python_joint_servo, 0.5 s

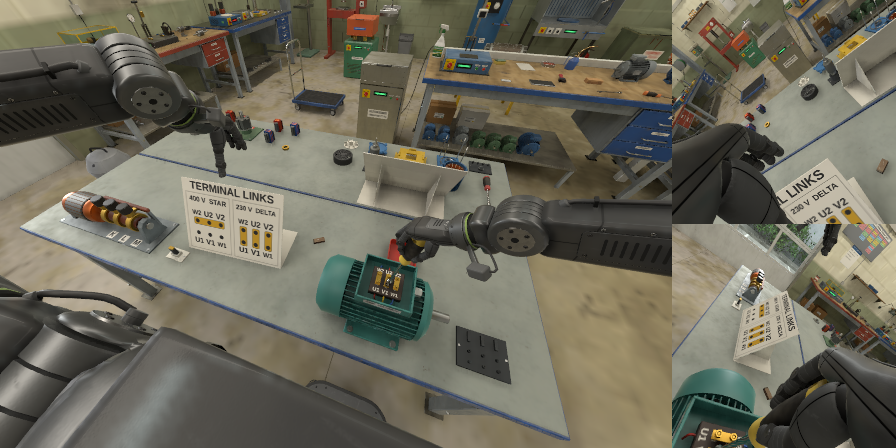R joints 115 42 -127 122 98 -19 2, 425 -35 393, -2 14 -99, 35 93 13, 18, tips 16 22 104, 18 50 105, 5 56 106, -10 48 100, -23 48 92. L joints 7 109 4 124 84 -64 53, 443 369 528, 0 0 -100, -98 -21 0, 81, tips 13 10 103, 18 -89 104, 3 -90 105, -11 -90 102, -24 -88 86. Torso joints 936. Base. Camera 126 26 802, 61 21 -77, 33 -94 0
right.servo_j([2.006, 0.727, -2.225, 2.129, 1.716, -0.332, 0.040])
right.gripper.move(0.018)
right.move_thumb(0.016, 0.022, 0.104)
right.move_index(0.018, 0.050, 0.105)
right.move_middle(0.005, 0.056, 0.106)
right.move_ring(-0.010, 0.048, 0.100)
right.move_little(-0.023, 0.048, 0.092)
left.servo_j([0.130, 1.908, 0.067, 2.170, 1.460, -1.113, 0.919])
left.gripper.move(0.081)
left.move_thumb(0.013, 0.010, 0.103)
left.move_index(0.018, -0.089, 0.104)
left.move_middle(0.003, -0.090, 0.105)
left.move_ring(-0.011, -0.090, 0.102)
left.move_little(-0.024, -0.088, 0.086)
torso.move(0.936)
base.move(0.000, 0.000, 0.000)

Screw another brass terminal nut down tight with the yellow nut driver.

right.servo_j([1.911, 0.765, -2.093, 2.241, 1.038, -0.564, 0.942])
right.gripper.move(0.003)
right.move_thumb(0.015, 0.051, 0.093)
right.move_index(0.017, 0.043, 0.103)
right.move_middle(0.005, 0.041, 0.100)
right.move_ring(-0.009, 0.042, 0.097)
left.servo_j([0.129, 1.908, 0.069, 2.170, 1.461, -1.112, 0.920])
